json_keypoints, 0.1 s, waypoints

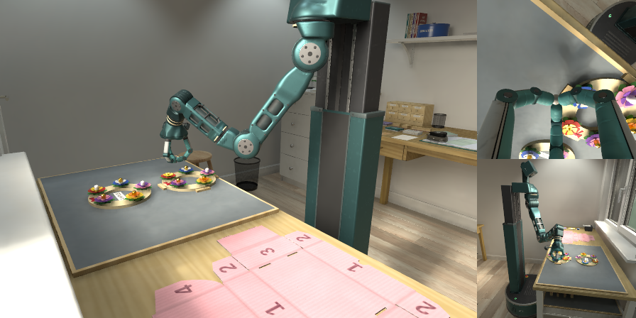R 363 -376 53, 0 0 -100, -3 100 0, 7, tips 0 -13 136, 11 6 136, -9 5 136. Base. Camera 892 741 416, -57 -77 -28, -81 59 0
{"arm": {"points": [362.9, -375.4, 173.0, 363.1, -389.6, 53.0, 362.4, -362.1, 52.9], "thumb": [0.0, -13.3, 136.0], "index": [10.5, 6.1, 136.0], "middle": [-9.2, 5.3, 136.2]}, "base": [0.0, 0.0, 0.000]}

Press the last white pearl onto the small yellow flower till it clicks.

{"arm": {"points": [377.6, -351.5, 169.9, 378.1, -361.4, 49.9, 377.9, -341.4, 50.0], "thumb": [0.0, -8.4, 132.8], "index": [4.0, 2.4, 131.1], "middle": [-2.9, 1.7, 131.4]}}
